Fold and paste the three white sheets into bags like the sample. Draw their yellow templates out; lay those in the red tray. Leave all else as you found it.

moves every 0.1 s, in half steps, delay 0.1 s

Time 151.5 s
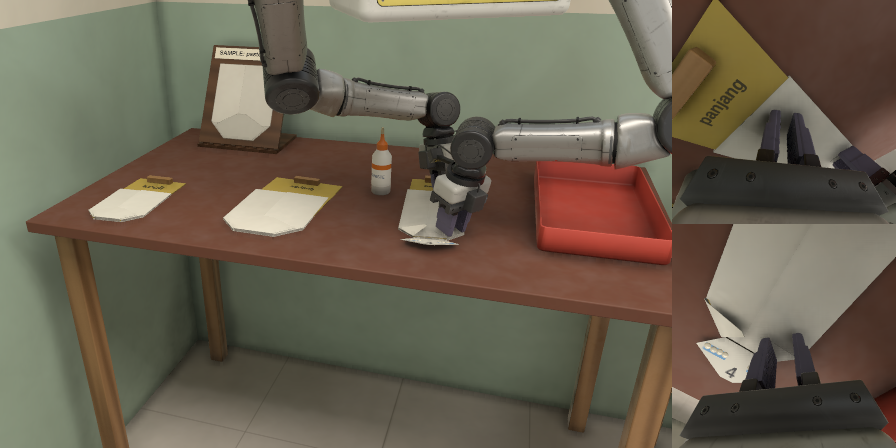C526 R554629507488598517583501556023e635567472 L559629548513597478543475413013e479563530

hold
hold
hold
R498512496502500501523
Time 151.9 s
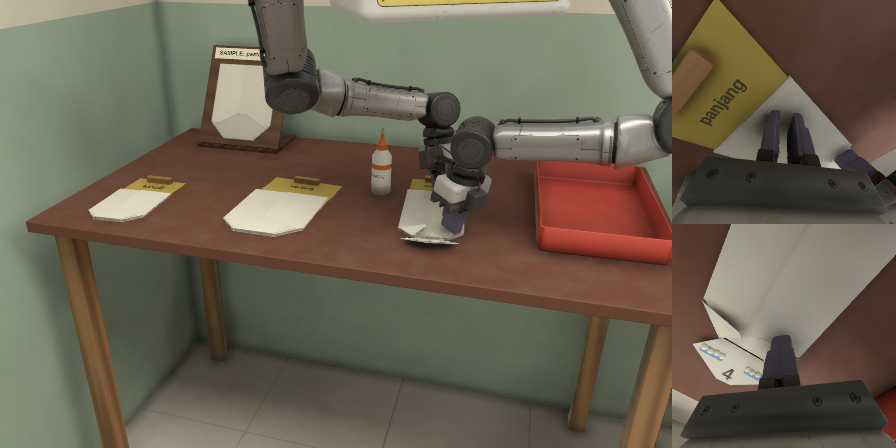C526 R555629508488598517583500556000e635567472 L559629548512597478543475413013e479563530

R498512496505500504500
R497510495506500505500
R497512495505500504500
R494512492502500504500
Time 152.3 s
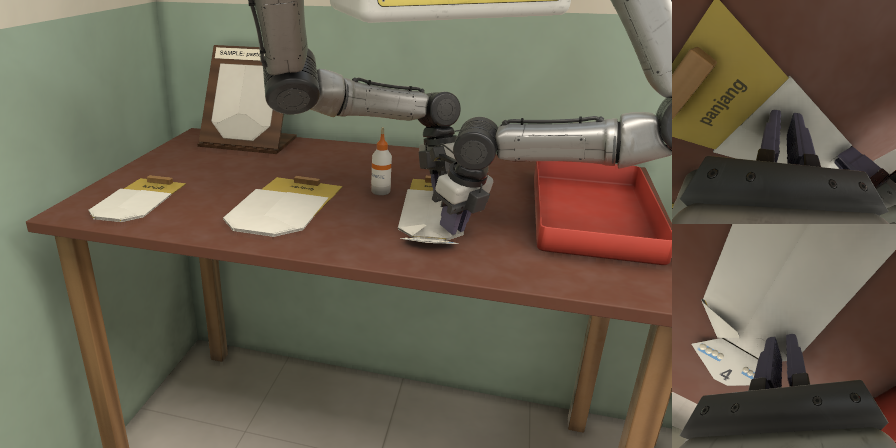C526 R555629508487597520583499556015e636567472 L559629548512597478543475413012e479563530

hold
R493508489499502502520
R490488481494512501500
R484468469490524499500 L497510497
